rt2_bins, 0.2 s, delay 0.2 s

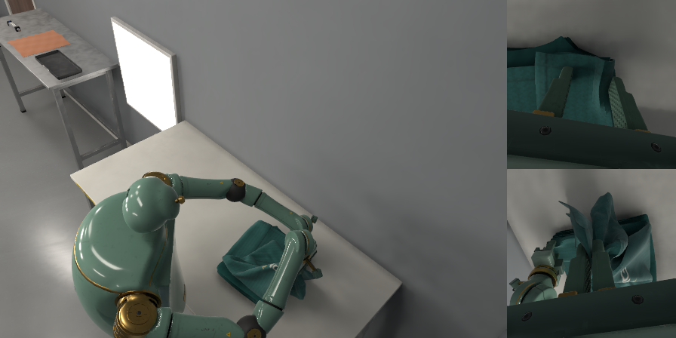R 554 1 310, 20 18 -96, -71 -65 -27, 5. L 640 247 82, 25 17 -95, 56 -83 -1, 43. Base. Camera 268 -759 1496, 9 73 -68, 100 -7 5

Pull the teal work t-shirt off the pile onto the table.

0 128 128 128 128 128 128 251 128 128 125 128 128 128 156 128 128 128
